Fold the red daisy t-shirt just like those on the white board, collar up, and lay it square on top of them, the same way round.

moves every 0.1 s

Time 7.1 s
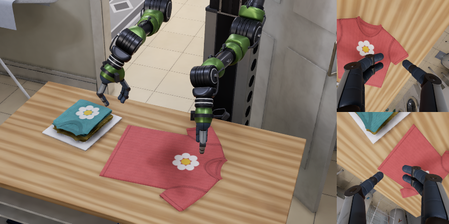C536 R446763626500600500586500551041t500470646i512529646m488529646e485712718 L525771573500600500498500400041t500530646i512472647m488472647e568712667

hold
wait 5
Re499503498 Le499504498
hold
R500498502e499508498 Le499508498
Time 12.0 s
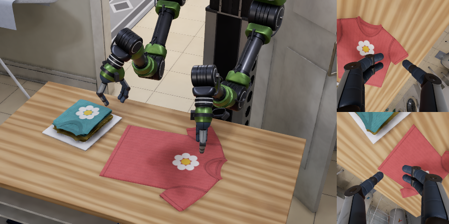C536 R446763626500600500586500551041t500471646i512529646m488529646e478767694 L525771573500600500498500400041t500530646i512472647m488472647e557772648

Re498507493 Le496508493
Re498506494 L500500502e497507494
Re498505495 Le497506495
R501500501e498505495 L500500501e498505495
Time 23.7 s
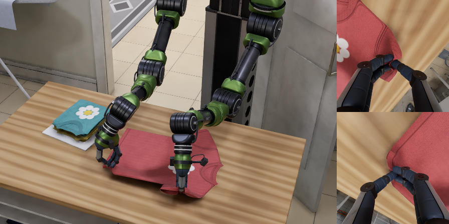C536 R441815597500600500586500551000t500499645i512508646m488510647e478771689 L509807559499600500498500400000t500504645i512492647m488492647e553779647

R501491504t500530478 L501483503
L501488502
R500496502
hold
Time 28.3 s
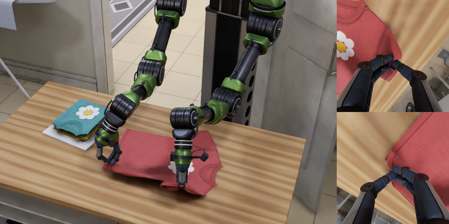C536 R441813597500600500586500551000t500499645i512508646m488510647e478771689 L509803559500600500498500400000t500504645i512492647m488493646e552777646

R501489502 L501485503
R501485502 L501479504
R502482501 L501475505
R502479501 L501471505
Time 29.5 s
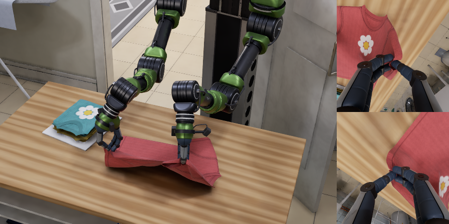C536 R443795597500600500586500551000t500499645i512508646m488510647e478765686 L510778562500600500498500400000t500504645i512492647m488493646e549768642

R502479501 L501471505
R502482501 L501473504
R502484502 L501478504
R501488502 L501483503
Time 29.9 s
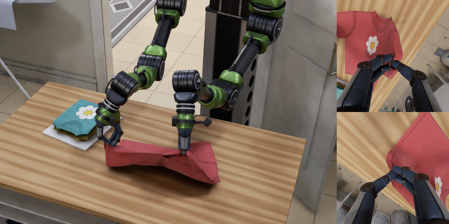C536 R444789597500600500586500551000t500499645i512508646m488510647e478762685 L510769563499600500498500400000t500504645i512492647m488493646e548764641

R501492502 L501489503
hold
hold
R500498501 L500498501
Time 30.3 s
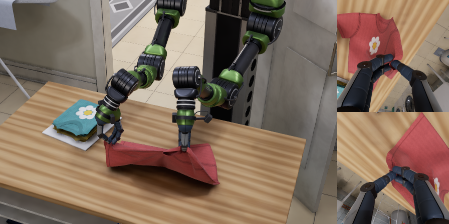C536 R444787597500600500586500551000t500499645i512508646m488510647e479761685 L510767564500600500498500400000t500504645i512492647m488493646e548763640

hold
hold
hold
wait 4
R500498502 L500497501
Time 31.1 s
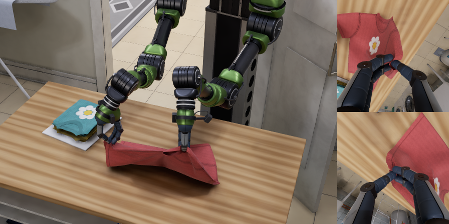C536 R444787596500600500586500551000t500499645i512508646m488510647e478761685 L510766564500600500498500400000t500504645i512492647m488493646e548762640

R500494502e499493500 L500493501e500493499
R500488502e499487500 L500487501e500487499
R500480502e499480499 L500481502e500480499
R501474502e499474499 L501474502e500475499
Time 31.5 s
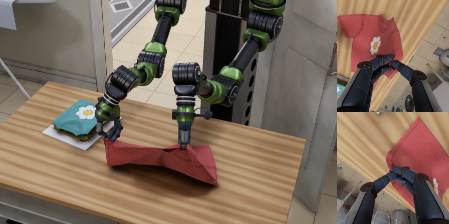C536 R444783597500600500586500551000t500499645i512508646m488510647e478758685 L510762564500600500498500400000t500504645i512492647m488493646e548759640

R501469502e499470498 L501470502e499471498
R500470502e499470499 L501470502e499470498
R500472502e499471499 L500472502e500471499
R500474501e499471499 L500474501e500472499
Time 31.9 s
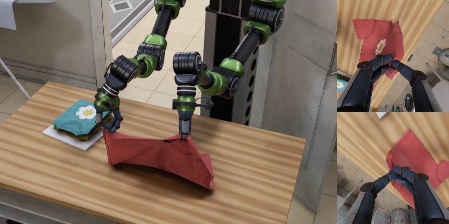C536 R444773597500600500586500551000t500499645i512508646m488510647e478749684 L510753564500600500498500400000t500504645i512492647m488493646e547750640

R500475501e499472499 L500475501e500473499
R500475501e499473499 L500475501e500474499
R500475502e499474499 L501475502e500475499
R500476502e499474499 L501475502e500475499
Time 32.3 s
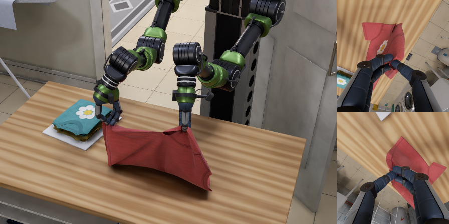C536 R444765596500600500586500551000t500499645i512508646m488510647e478741684 L510745564500600500498500400000t500504645i512492647m488493646e547742640

R500477502e499475500 L500477502e500475500
R500476502e499473500 L500476502e500474500
R500474502e499472500 L500474502e500472499
R500473502e499471499 L500473501e500472499
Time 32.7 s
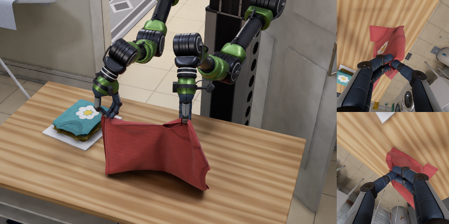C536 R444757596500600500586500551000t500499645i512508646m488510647e478733684 L510737564500600500498500400000t500504645i512492647m488493646e547734640

R500475502e499472499 L500475501e500473499
R500475502e499472499 L501475501e500473499
R500475502e499472499 L501475502e500473499
R500474502e499472499 L501474502e500473499
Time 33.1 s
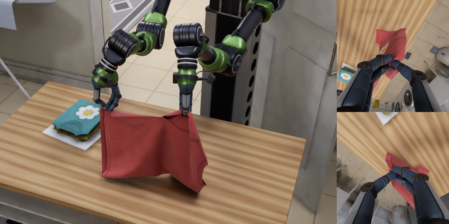C536 R444749597500600500586500551000t500499645i512508646m488510647e478725684 L510728564500600500498500400000t500504645i512492647m488493646e547726640

R501475502e499473499 L500475502e500474499
R501475502e499473499 L500475502e500474499
R500476502e499473499 L500475502e500474499
R500477502e499473500 L500477502e500474500
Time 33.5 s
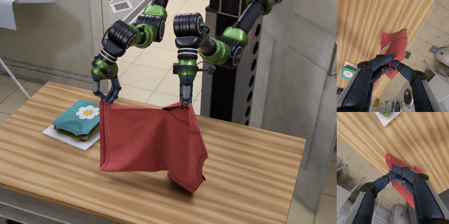C536 R444741597500600500586500551000t500499645i512508646m488510647e478717684 L510720564500600500498500400000t500504645i512492647m488493646e547718640

R500481502e499475500 L500481502e501477501
R500487502e499481500 L500487502e501483500
hold
hold
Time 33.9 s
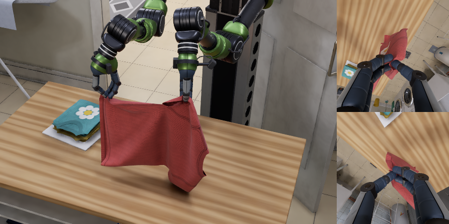C536 R444737597500600500586500551000t500499645i512508646m488510647e479712685 L510717564500600500498500400000t500504645i512492647m488493646e548713640

hold
hold
hold
R501496501 L501495501
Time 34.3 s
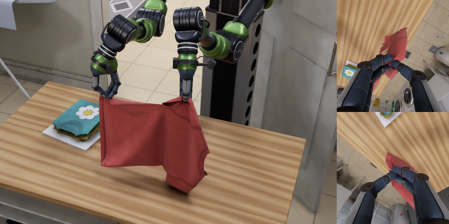C536 R444737596500600500586500551000t500499645i512508646m488510647e478712685 L510717564500600500498500400000t500504645i512492647m488493646e548713640

R501493501 L501493500
R501488500 L501487498
R501483499 L501483497
R501479498 L501480497
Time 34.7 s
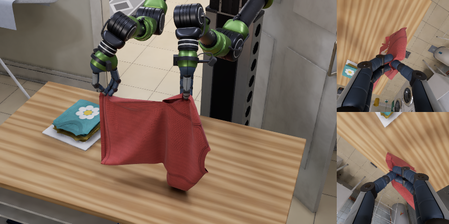C536 R444733596500600500586500551000t500499645i512508646m488510647e478709684 L510713562500600500498500400000t500504645i512492647m488493646e547710639

R501478498 L501478496
R501478498 L501478496
R502478498 L500477496
R502478498 L500478497
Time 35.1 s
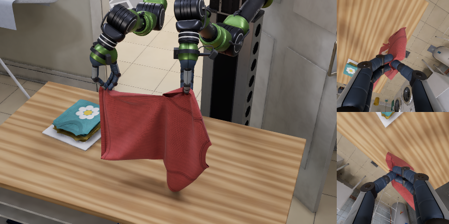C536 R445726594500600500586500551000t500499645i512508646m488510647e478704682 L510706561500600500498500400000t500504645i512492647m488493646e547704637

R502479498 L500478497
R501482499 L501483497
R501487500 L501487498
L501492500
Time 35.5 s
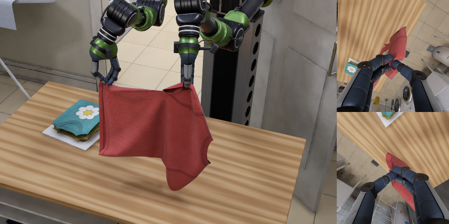C536 R445721593500600500586500551000t500499645i512508646m488510647e478699681 L510701559500600500498500400000t500504645i512492647m488493646e547698636

R500496501
hold
hold
hold
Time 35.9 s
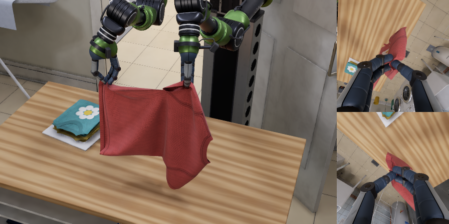C536 R445721593500600500586500551000t500499645i512508646m488510647e478698680 L511700559500600500498500400000t500504645i512492647m488493646e547698636

hold
hold
R500499503
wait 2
R500499503
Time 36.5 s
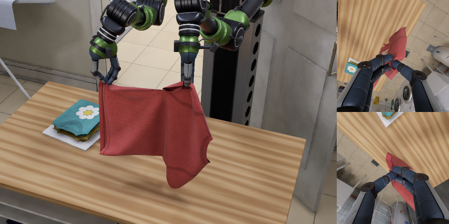C536 R445721593500600500586500551000t500499645i512508646m488510647e478698681 L511700559500600500498500400000t500504645i512492647m488493646e547698636

hold
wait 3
R502502503 L503502502
R504506502 L507505503
R509512501 L514512506
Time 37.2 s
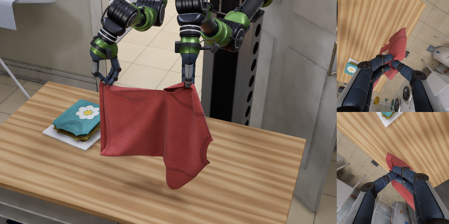C536 R445722593500600500586500551000t500499645i512508646m488510647e479699681 L512701559500600500498500400000t500504645i512492647m488493646e547699636

R513517500 L520517509
R515522501 L522523515
R513525504 L522525523
R510524507 L520524532
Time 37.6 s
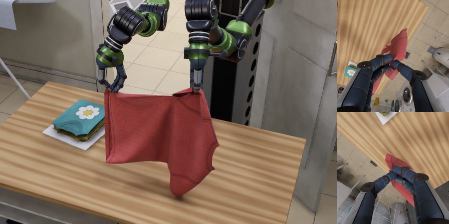C536 R450730593500600500586500551000t500499645i512508646m488510647e481704682 L519709564499600499498499400000t500504645i512492647m488493646e550710637

R508523511 L519522539
R507520514 L518520544
R507520516 L517520548
R507520517 L516520548
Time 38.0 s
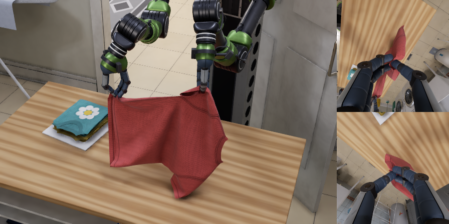C536 R452737597500600500586500551000t500499645i512508646m488510647e483713684 L524716578499600499498499400000t500504645i512492647m488493646e553725644

R507521517 L514521548
R507522519 L513521546
R508522520 L513522546
R509523523 L512523545
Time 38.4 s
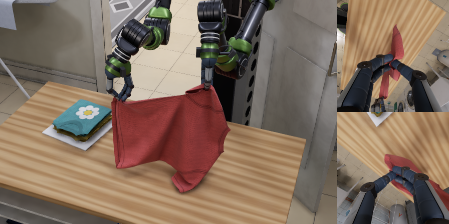C536 R455744603500600500586500551000t500499645i512508646m488510647e484723689 L529724593499600499498499400000t500504645i512492647m488493646e556737653

R509522523 L509519535
R506516518 L505511521
L502504509
hold
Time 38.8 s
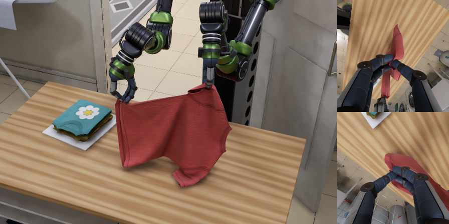C536 R457749608500600500586500551000t500499645i512508646m488510647e486731694 L530728600499600499498499400000t500504645i512492647m488493646e557744658

hold
hold
hold
hold
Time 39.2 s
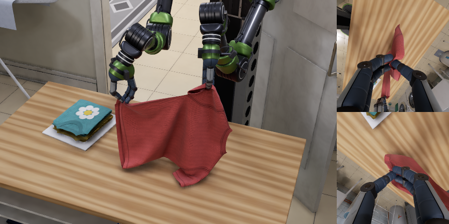C536 R457750608500600500586500551000t500499645i512508646m488510647e486731694 L530728600500600500498500400000t500504645i512492647m488493646e557744658

hold
Lm500525486
hold
hold
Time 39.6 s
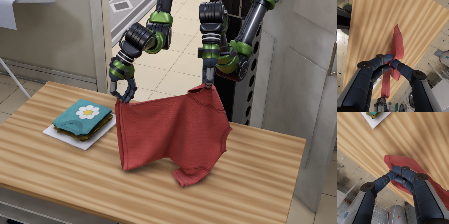C536 R457749608500600500586500551000t500499645i512508646m488510647e486731694 L530728600500600500498500400000t500504645i512492647m488493646e557744658

hold
hold
hold
hold
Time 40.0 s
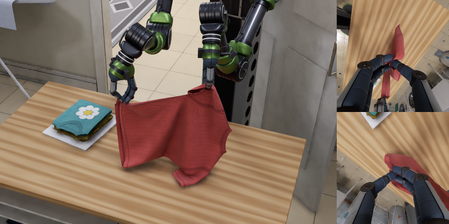C536 R457749608500600500586500551000t500499645i512508646m488510647e486731694 L530728600500600500498500400000t500504645i512492647m488493646e557744658

hold
hold
hold
hold
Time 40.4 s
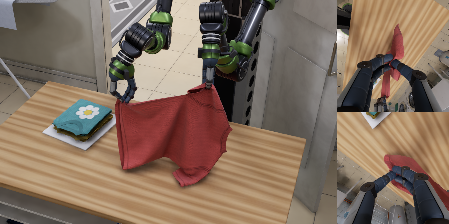C536 R457749608500600500586500551000t500499645i512508646m488510647e486731694 L530728600500600500498500400000t500504645i512492647m488493646e557744658

hold
hold
hold
hold
hold
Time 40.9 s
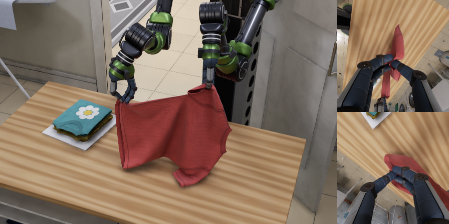C536 R457749608500600500586500551000t500499645i512508646m488510647e486731694 L530728600500600500498500400000t500504645i512492647m488493646e557744658

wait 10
Lt500468477
hold
hold
hold
hold
R501500502 L501500503497500501500
R501502504 L502501505494500501500
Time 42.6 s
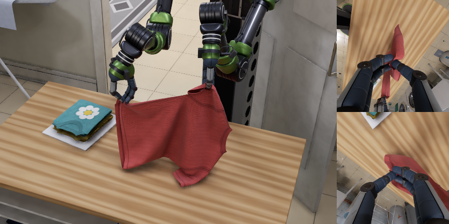C536 R457749608500600500586500551000t500499645i512508646m488510647e486731694 L530728600499600499498499400000t500504645i512492647m488493646e557744659

R502504506 L502503509492500502500
R503505508 L503505513491500502500
R504508511 L505508518491500503500
R504511514 L506511521492500502500
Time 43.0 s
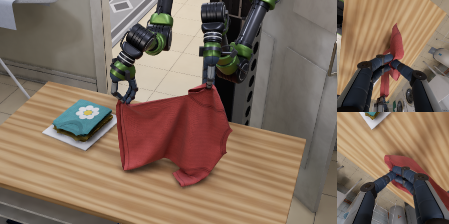C536 R457751610500600500586500551000t500499645i512508646m488510647e486734695 L531730603497599489498489401000t500504645i512492647m488493646e559749664

R505515518 L507514525494500502500
R507517522 L508517528496500501500
R508519526 L508519529497500501500
R508520530 L508520530
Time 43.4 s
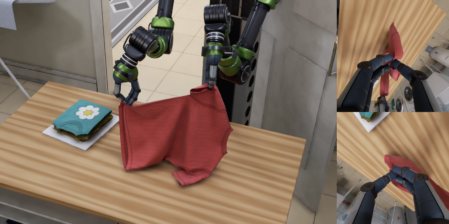C536 R459757616500600500586500551000t500499645i512508646m488510647e488741701 L533735611495598483498483401000t500504645i512492646m488493646e563757674

R508521533 L508521530
R508522535 L509522530
R508522536 L508522529
R508522536 L508523528
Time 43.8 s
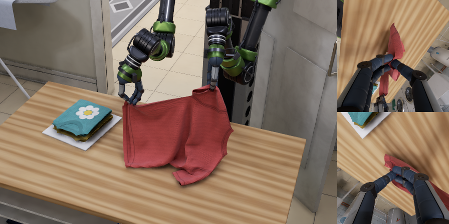C536 R462764627500600500586500551000t500499645i512508646m488510647e489750711 L536743621495598483498482402000t500504645i512492646m488493646e569763684

R508523537500500500500 L508523527
R508524537 L508524527
R508524536 L508524527
R508524534 L507525526
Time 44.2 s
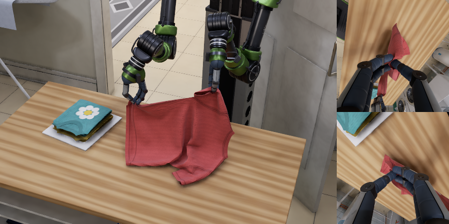C536 R464772639500600499586500551000t500499645i512508646m488510647e492759723 L538751630495598483498483402000t500504645i512492646m488493646e576768695

R508525532 L507525526
R507526531 L507526525
R507527530 L507526524
R507527529 L507527524
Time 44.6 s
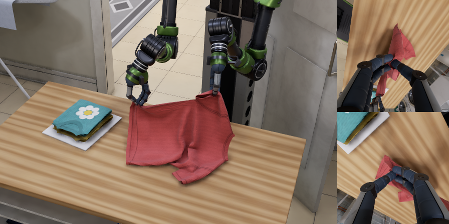C536 R466781649500600500586500551000t500499645i512508646m488510647e494765734 L540760638495598483498483402000t500504645i512492646m488493646e586771706

R507528528 L507527523
R507528527 L507528523
R506529526 L507529522
R506530525 L506530520
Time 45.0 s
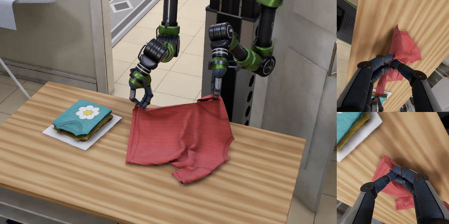C536 R469790658500600500586500551000t500499645i512508646m488510647e495769746 L542769645495598483498483402000t500504645i512492646m488493646e596772716

R506530523 L505531518
R505531521 L505531516
R505529519 L504529514
R504527516 L504527512
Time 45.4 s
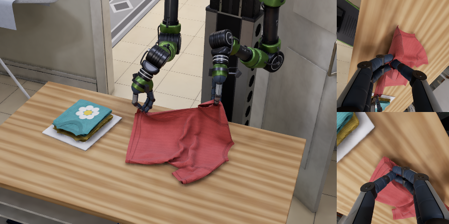C536 R470801665500600500586500551000t500499645i512508646m488510647e497771756 L544780651495598483498483402000t500504645i512492646m488493646e606771723

R503522513 L503523510
R502518510 L502518508
R502513507 L501513505
R501508505 L501508503
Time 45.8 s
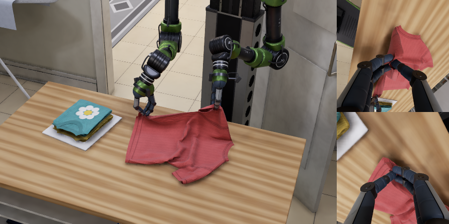C536 R471807669500600500586500551000t500499645i512508646m488510647e498771761 L544787653495598483498483402000t500504645i512492646m488493646e611770727

R501504503 L501504502
hold
hold
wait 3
R500500500
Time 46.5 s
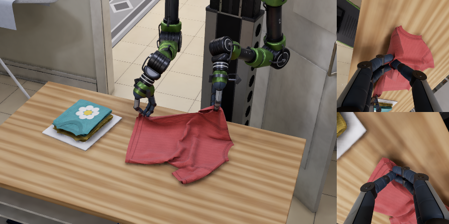C536 R471809669500600500586500551000t500499645i512508646m488510647e498772762 L544788654495598483498483402000t500504645i512492646m488493646e612769727

R500500499
hold
hold
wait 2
L500500499
